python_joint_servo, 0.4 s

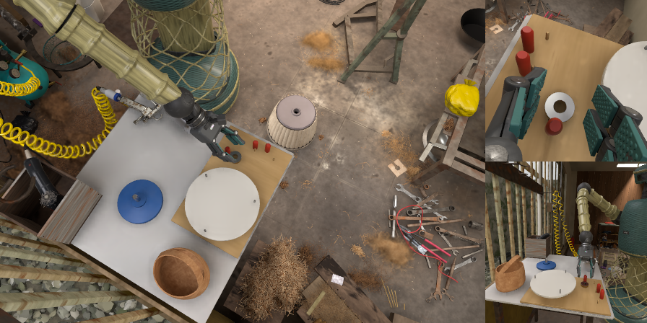R joints 120 0 40 99 25 6 104, 772 252 74, 32 61 -73, 88 -47 0, 54. Torso joints 554. Base. Camera 1184 279 1054, -35 1 -94, 2 100 0
arm.servo_j([2.086, 0.003, 0.703, 1.732, 0.442, 0.105, 1.813])
arm.gripper.move(0.054)
torso.move(0.554)
base.move(0.000, 0.000, 0.000)

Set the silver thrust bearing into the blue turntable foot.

arm.servo_j([2.017, -0.020, 0.710, 1.678, 0.433, 0.125, 1.796])
